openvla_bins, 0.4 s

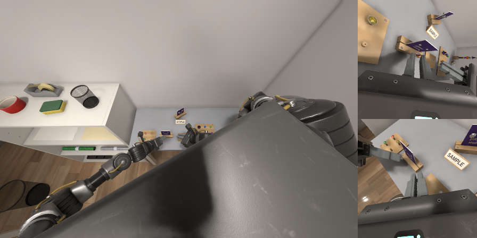R 2 108 760, -65 1 76, 50 -75 43, 4. L -103 122 777, 51 -24 82, 76 -33 -57, 12. Base. Head -30 60. Camera 789, 0 -50 -87

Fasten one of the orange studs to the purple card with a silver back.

125 121 129 109 132 129 0 128 127 128 128 128 128 0 128 128 128 128 128
